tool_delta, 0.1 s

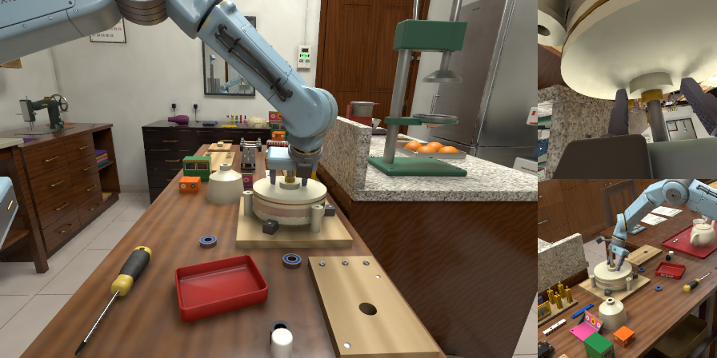R 81 202 621, 4 84 54, -100 -1 9, 61. Base. Camera 312, 1 31 95, 100 -2 0

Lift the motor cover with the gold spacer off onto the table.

R500502503500500500491 B500500500
